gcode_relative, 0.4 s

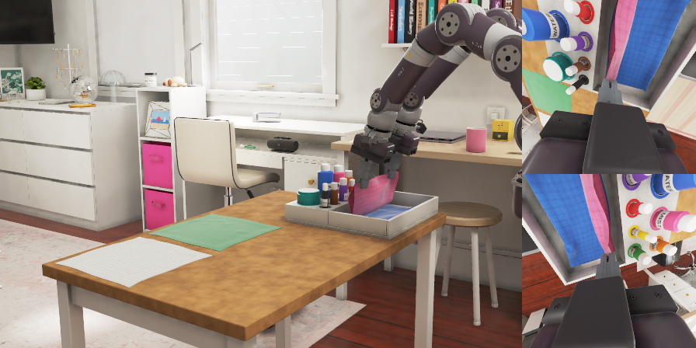R 537 -76 116, 27 1 -96, 96 0 27, 2. L 534 89 118, 28 0 -96, -96 -1 -28, 2. Base. Camera -261 1554 465, 60 -78 -19, -79 -61 -2

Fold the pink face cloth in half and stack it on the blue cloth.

T1 G91 G1 X-15.5 Y0.1 Z-11.1 A-0.2 B-0.9 C0.0 S0.0
T2 G91 G1 X-14.8 Y-0.2 Z-12.0 A-0.2 B-0.4 C0.0 S0.0
